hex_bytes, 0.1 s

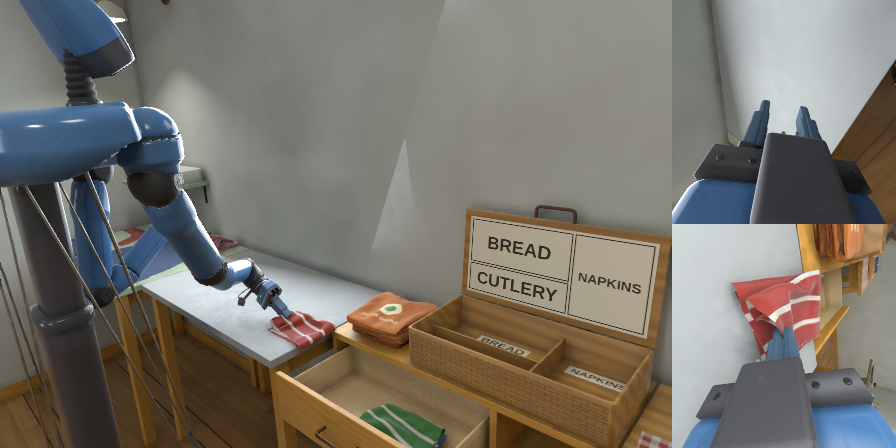R -216 712 1464, 64 59 -49, 38 -79 -48, 3. L -504 568 1649, 40 83 39, -60 56 -57, 40. Base. Camera 1547, -2 27 96, 100 7 0

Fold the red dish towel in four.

80085C7D58947EA7DCFF5800800800800800800935800800800
